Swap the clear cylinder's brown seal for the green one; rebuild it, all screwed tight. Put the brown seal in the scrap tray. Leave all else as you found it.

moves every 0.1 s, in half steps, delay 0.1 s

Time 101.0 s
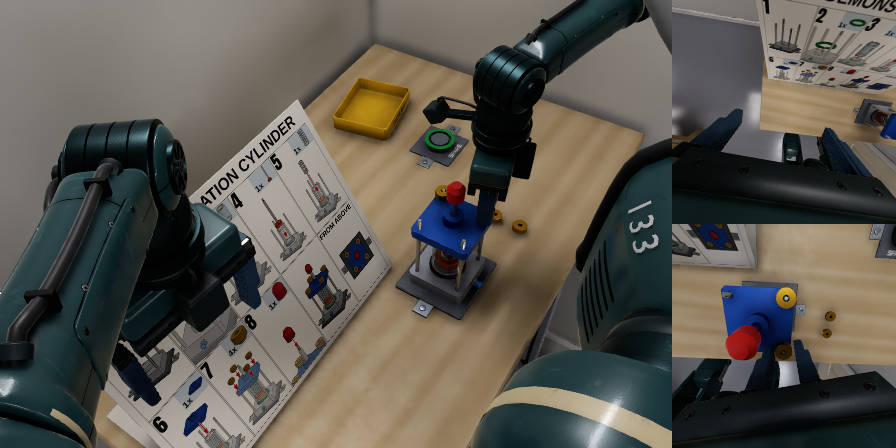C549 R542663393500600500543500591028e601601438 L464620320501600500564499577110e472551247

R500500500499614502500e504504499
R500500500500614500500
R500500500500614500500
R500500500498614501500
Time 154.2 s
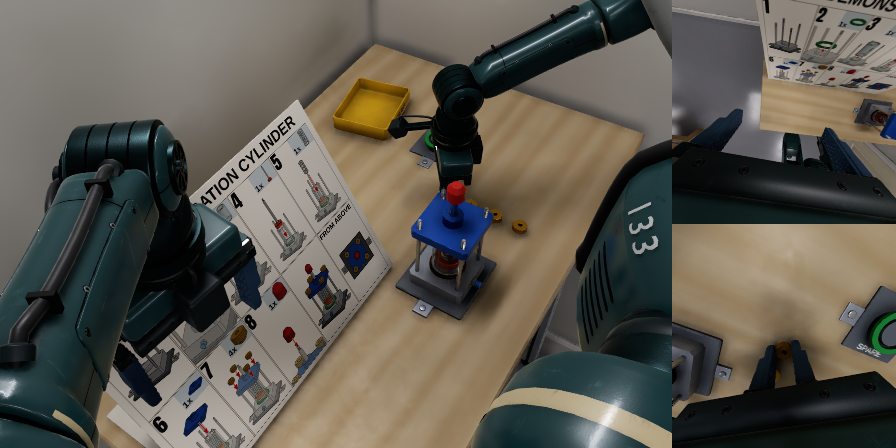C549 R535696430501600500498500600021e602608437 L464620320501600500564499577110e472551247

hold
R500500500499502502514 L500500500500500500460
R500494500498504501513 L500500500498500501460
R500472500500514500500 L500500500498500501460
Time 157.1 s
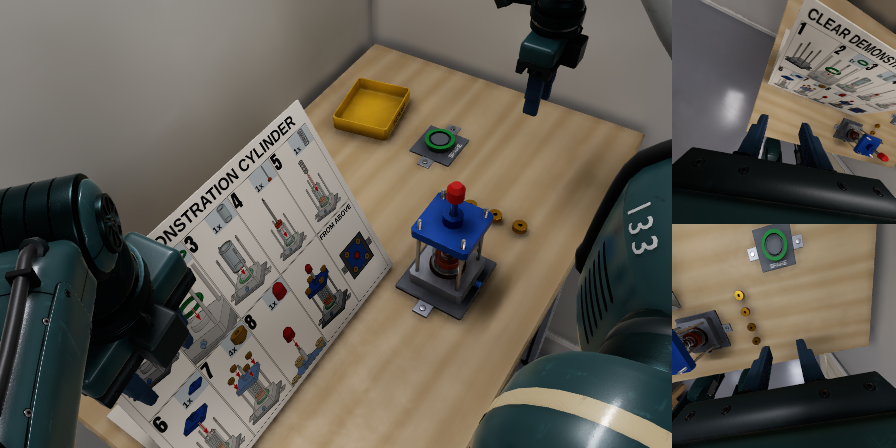C549 R566654438500600500557500582034e640593431 L456618313501599517542485589044e476557233

L481502484524472490500e514550453
L485506491527472487500e513558455
L490508501529474484500e508566461
L494508510530476482500e506572467
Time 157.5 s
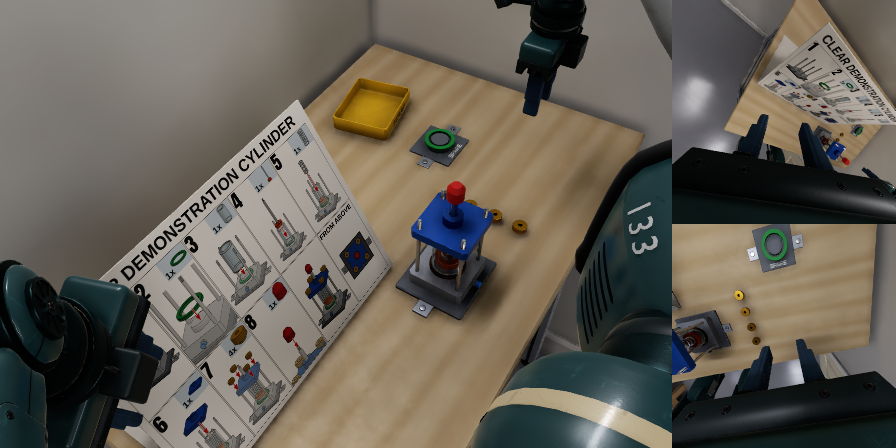C549 R566654438500600500557500582034e640593431 L452618310504593536520464591044e480568222

L497510519530478482500e502578477
L504512532532482479500e497582488
L512510544531486475500e490588501
L519508557530492473500e483592515
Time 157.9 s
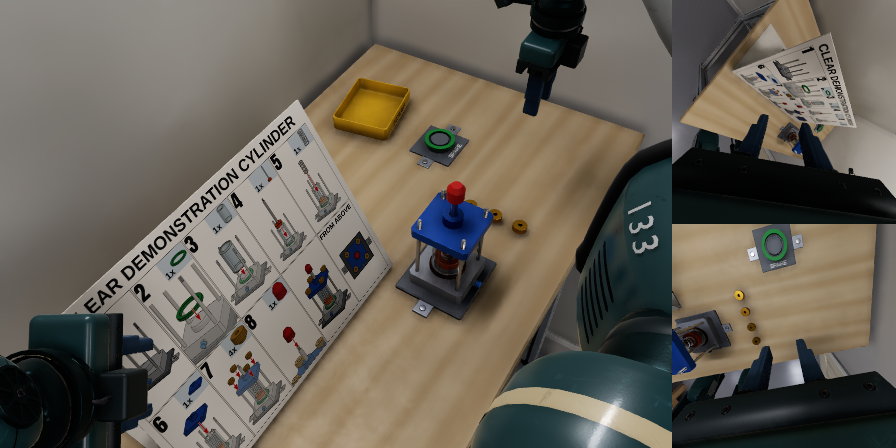C549 R566654438500600500557500582034e640593431 L452621315509581558499442581044e480585216

L526506568526496473500e478586526
L535500580524502475500e471584547
L546494587523508475500e468574558
L557490592518514475500e463560572
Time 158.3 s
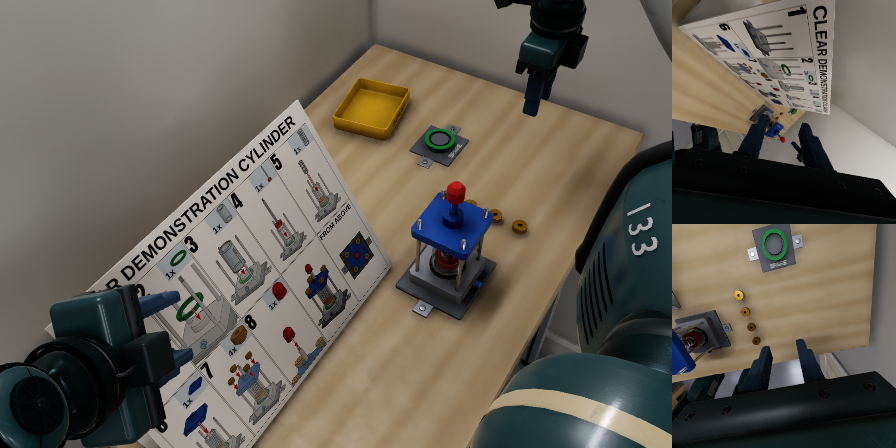C549 R566654438500600500557500582034e640593431 L459621332525562575482427566044e473609226

L566486594511518479500e460550585
L576484594506524484500e460538593
L585482589501528489500e460522601
L594484581497530495500e464506607
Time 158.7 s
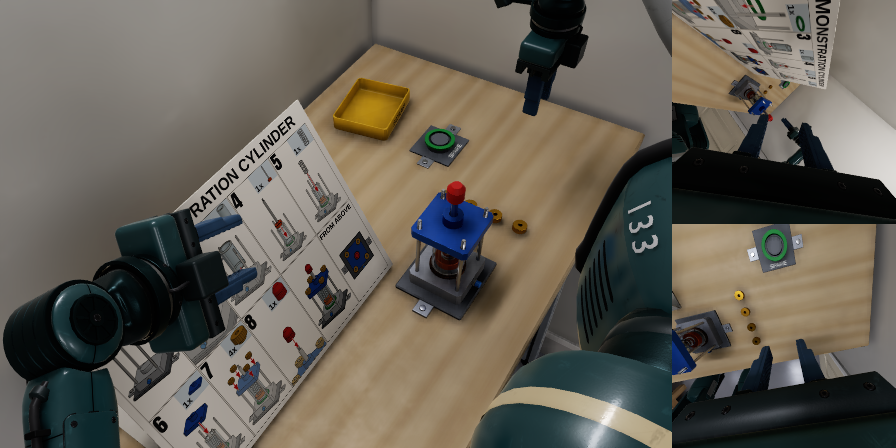C549 R566654438500600500557500582034e640593431 L473618351543552574481425564044e466616241

L595488572490532501500e469494610
L595494562483532507500e474480612
L592500552481532513500e480464613
L587504541478530520500e487450607
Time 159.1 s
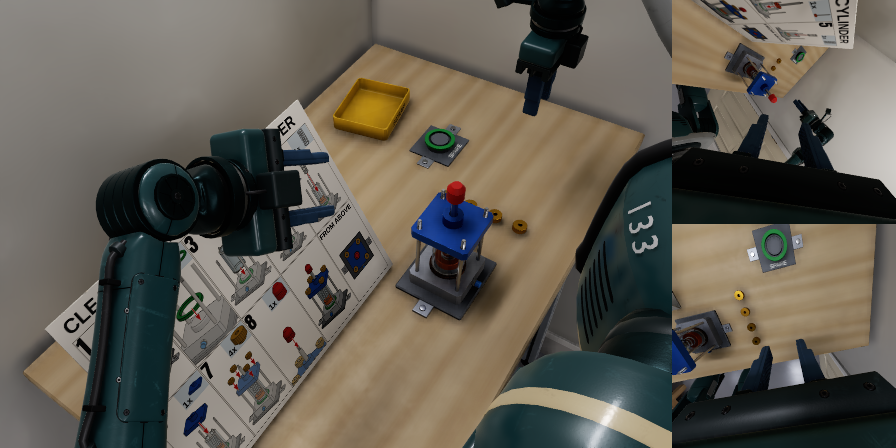C549 R566654438500600500557500582034e640593431 L494616367559557557497431572044e459615267

L578508531478526526500e496444602
L568512523477524529500e505444596
L556516516478522533500e510436586
L546518511478518535500e516432578
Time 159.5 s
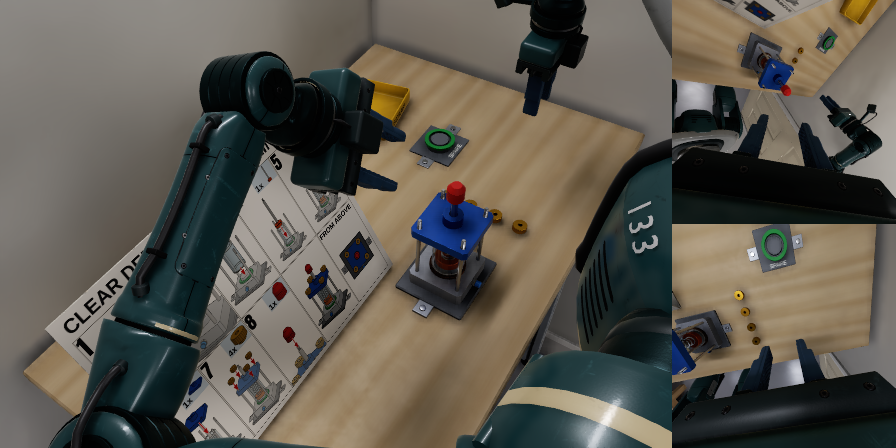C549 R566654438500600500557500582034e640593431 L512618374556576532526447581044e458603290

L535516507481514536500e521436571
L526514506482512536500e524440560
L518514504484510535500e529438554
L509512502486506533500e528444544
